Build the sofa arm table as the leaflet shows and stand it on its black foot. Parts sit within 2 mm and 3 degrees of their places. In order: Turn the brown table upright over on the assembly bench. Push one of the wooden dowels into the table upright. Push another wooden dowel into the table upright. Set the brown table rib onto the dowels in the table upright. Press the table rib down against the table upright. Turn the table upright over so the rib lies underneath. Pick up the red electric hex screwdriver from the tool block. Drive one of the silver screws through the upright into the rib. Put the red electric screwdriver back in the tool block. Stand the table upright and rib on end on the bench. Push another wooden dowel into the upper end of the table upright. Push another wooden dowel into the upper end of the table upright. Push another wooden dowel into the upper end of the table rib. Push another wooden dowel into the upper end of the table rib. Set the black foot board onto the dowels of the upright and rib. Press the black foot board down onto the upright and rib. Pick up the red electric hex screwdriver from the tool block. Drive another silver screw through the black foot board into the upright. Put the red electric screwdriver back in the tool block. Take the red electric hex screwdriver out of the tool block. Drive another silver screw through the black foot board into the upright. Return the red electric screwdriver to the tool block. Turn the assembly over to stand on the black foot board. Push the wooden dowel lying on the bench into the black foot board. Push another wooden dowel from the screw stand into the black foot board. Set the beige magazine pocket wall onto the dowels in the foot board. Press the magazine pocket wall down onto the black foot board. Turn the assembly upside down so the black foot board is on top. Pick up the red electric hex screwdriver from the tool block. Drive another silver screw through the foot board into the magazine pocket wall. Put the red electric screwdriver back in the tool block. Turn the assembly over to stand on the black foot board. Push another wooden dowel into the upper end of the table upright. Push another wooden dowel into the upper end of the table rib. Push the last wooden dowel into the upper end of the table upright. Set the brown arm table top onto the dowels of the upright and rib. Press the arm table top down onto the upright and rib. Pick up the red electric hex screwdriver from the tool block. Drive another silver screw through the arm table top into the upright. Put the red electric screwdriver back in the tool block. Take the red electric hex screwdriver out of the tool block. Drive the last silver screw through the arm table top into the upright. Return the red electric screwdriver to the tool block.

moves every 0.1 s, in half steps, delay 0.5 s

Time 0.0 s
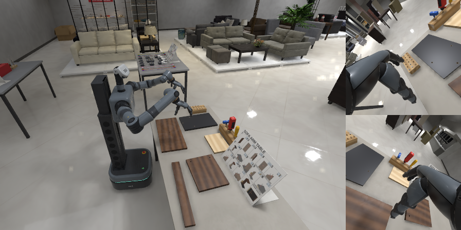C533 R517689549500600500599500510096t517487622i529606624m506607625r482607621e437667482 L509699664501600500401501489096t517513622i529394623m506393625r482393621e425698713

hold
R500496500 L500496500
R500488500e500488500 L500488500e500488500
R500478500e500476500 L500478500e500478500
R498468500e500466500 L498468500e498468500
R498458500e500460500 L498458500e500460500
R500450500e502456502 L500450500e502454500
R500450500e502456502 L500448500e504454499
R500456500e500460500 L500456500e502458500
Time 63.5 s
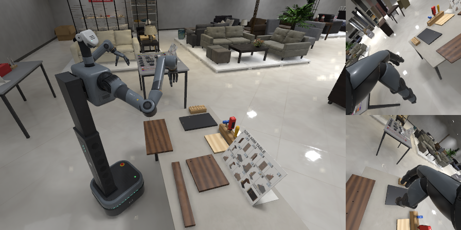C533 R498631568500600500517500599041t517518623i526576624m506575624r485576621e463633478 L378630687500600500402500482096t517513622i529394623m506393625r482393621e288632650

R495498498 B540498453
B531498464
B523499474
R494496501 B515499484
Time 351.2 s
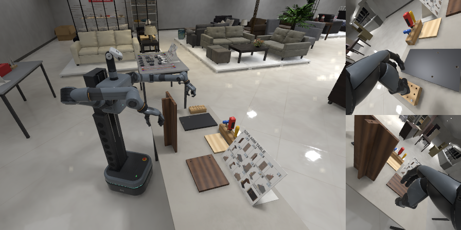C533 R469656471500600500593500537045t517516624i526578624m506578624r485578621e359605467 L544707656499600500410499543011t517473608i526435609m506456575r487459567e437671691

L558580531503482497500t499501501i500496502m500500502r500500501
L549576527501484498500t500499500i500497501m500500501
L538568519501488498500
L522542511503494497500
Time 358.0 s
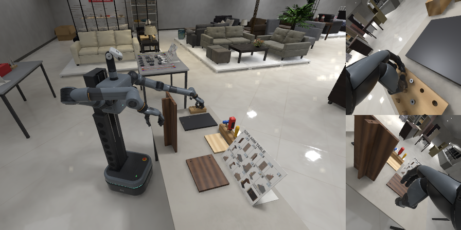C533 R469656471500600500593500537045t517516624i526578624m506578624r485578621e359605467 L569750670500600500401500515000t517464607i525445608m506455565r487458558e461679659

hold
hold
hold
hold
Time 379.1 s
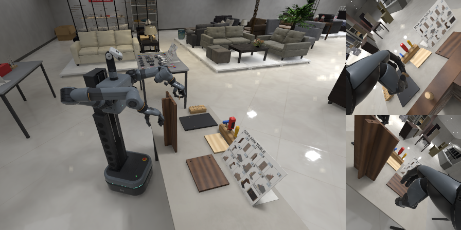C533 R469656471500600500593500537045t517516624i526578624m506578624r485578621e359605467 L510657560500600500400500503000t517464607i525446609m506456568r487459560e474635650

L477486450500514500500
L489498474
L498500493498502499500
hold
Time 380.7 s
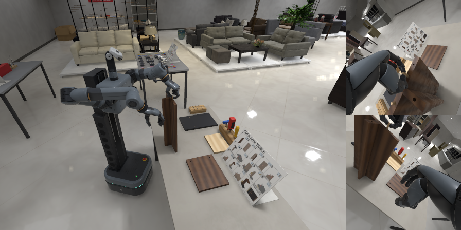C533 R469656471500600500593500537045t517516624i526578624m506578624r485578621e359605467 L499644533500600500404500528000t517464607i525446609m506456568r487459560e475627626

L500500500t500499500i500501500
L500498500t500501500i500499500
Lt500502500i500498500
L500496500t500503500i500498500
L500488500t500503500i500497500
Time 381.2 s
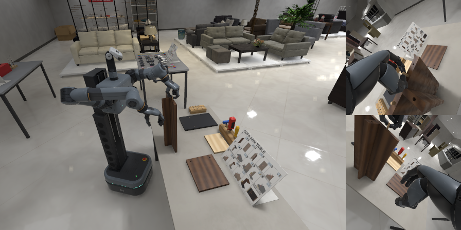C533 R469656471500600500593500537045t517516624i526578624m506578624r485578621e359605467 L499644533500600500404500527000t517464607i525446608m506456568r487459560e475627626

L498480499t500505500i500493500m500500501r500500501
L493480504499500496500t500503500m500500504r500501503e497484503
L486484506498500491500m500500505r500501505
L481492509498500487500
L480502511496500486500m500500503r500500503
L488510507496500491500
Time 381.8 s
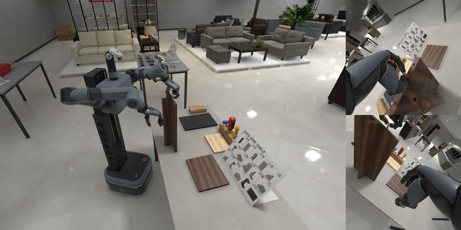C533 R469656471500600500593500537045t517516624i526578624m506578624r485578621e359605467 L499642533500600500404500527002t517467607i525443609m506456568r487459560e475626626

L496514501r500500501
L500516500
L500518500i500499501
L500522500
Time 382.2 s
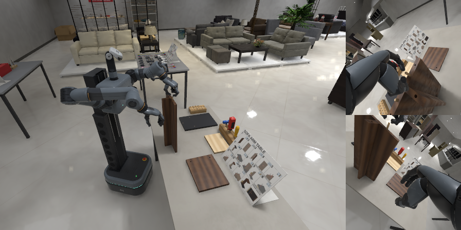C533 R469656471500600500593500537045t517516624i526578624m506578624r485578621e359605467 L496640534506600499404506527007t517470607i525437609m506456573r487460565e475624628

L498526499
L500530500i500499503
L500534500
L500538500i500499504
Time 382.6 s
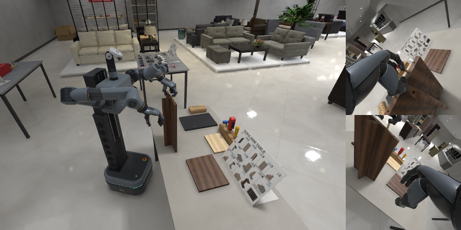C533 R469656471500600500593500537045t517516624i526578624m506578624r485578621e359605467 L495642535511599496404511527007t517470607i525438607m506456575r487460566e475626630

L500542500i500499505
L500546500505502506500
L500548500i500499506
L500546500i500498507
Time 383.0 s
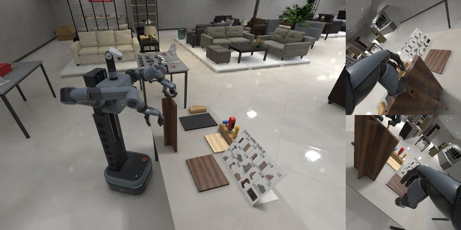C533 R469656471500600500593500537045t517516624i526578624m506578624r485578621e359605467 L495643535512599496404513527007t517470607i525437606m506456575r487460566e475627630

hold
Li500498508
hold
L500542500i500497509
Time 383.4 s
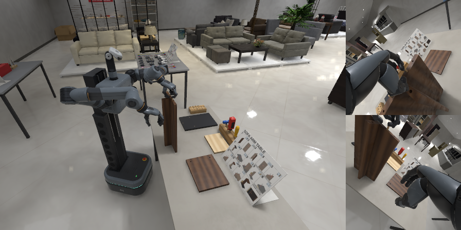C533 R468656471500600500593500537045t517516624i526578624m506578624r485578621e359605467 L495645535513599494405514527007t517470607i525437606m506456575r487460566e476628631

L500530500
L501518498
L502508499i500497507
L502496499
L502478499i500496504e496480493
L505466504t500499500i500498501e495476496
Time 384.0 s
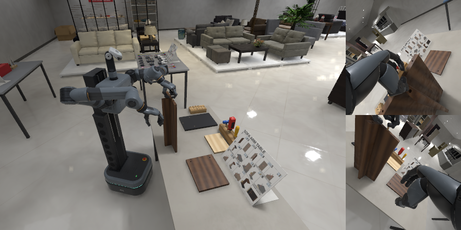C533 R468656472500600500593500537045t517516624i526578624m506578624r485578621e359605467 L495645535513599494405514527007t517470607i525438607m506456575r487460566e476629631

L523492529i500502496e499498525
L543532560501498502500i500503494e503524563
L553554576
L556556574499498502500
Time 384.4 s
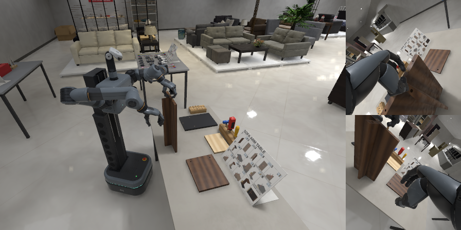C533 R469656471500600500593500537045t517516624i526578624m506578624r485578621e359605467 L494643535510599496404511527007t517470607i525436614m506456575r487460566e475626630

L554556572499498502500i500501499
L553554569
L551554569501498502500
L552554571e478522560
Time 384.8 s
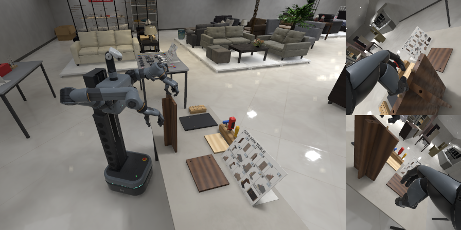C533 R469656471500600500593500537045t517516624i526578624m506578624r485578621e359605467 L499643541510599497404510527006t517469607i525437611m506456575r487460566e475627636

L554556574e474518561
L552556573499498502500e473520557
L552556573e472520552
L552556573500498500500e472516548
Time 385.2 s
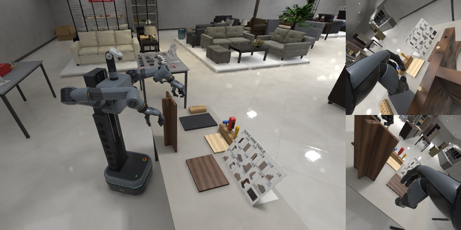C533 R469656471500600500593500537045t517516624i526578624m506578624r485578621e359605467 L511655557509600497404509526005t517469607i525438609m506456575r487460566e473636653

L550556573500498500500
L547556574501498502500
L542556577
L539558580499498502500
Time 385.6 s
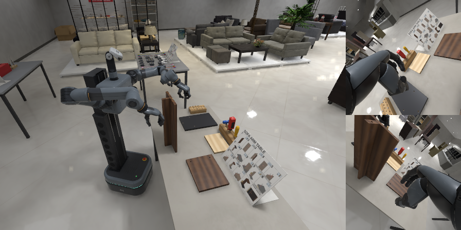C533 R469656471500600500593500537045t517516624i526578624m506578624r485578621e359605467 L524669575507600498403507525005t517469607i525439609m506456575r487460566e466641669

L535558581500496500500
L531558580500496500500
L529560581499498502500e476502526
L524558582499498502500e472498525
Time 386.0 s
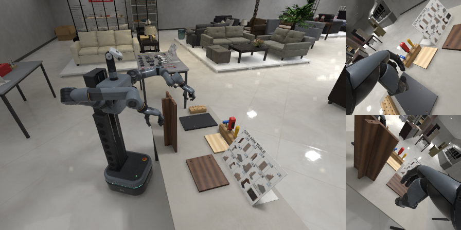C533 R469656471500600500593500537045t517516624i526578624m506578624r485578621e359605467 L535681592505600499403506524005t517469607i525439609m506456575r487460566e460645677

L521558585
L517560586502498501500
L513560585501498502500
L511556584
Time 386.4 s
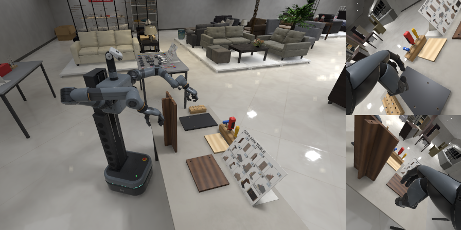C533 R469656471500600500593500537045t517516624i526578624m506578624r485578621e359606467 L543694609505600499402505522005t517469607i525439609m506456575r487460566e454646683

L509558586500498500500
L508560588499498502500
L506558587499498502500
L507558585
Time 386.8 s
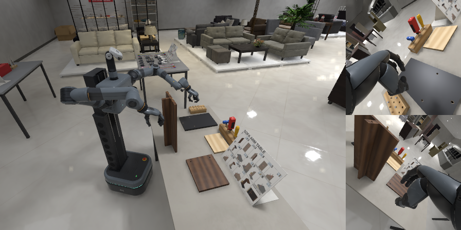C533 R469656471500600500593500537045t517516624i526578624m506578624r485578621e359605467 L547707628503600499402503521005t517469607i525439609m506456575r487460566e449647688

L507560585502498501500e498510501
L507558585502498501500
L508558588501496502500
L507558583
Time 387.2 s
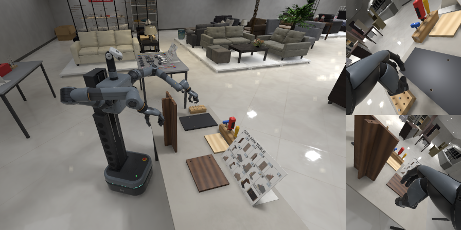C533 R469656471500600500593500537045t517516624i526578624m506578624r485578621e359605467 L549718645502600499402502520005t517469607i525439609m506456575r487460566e446649690

L505558568
L505554549
L503532526
L502508509
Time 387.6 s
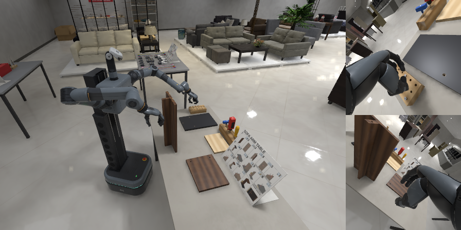C533 R469656471500600500593500537045t517516624i526578624m506578624r485578621e359605467 L550732664501600500402501518005t517469607i525439609m506456575r487460566e445651691

hold
hold
L499510502
L503520505
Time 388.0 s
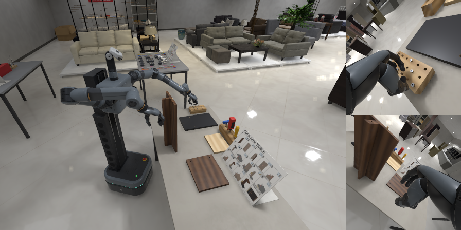C533 R469656471500600500593500537045t517516624i526578624m506578624r485578621e359605467 L552744679500600499401500517005t517469607i525439609m506456575r487460566e447658688

L501522502
L502518501
L501514498
L500510500
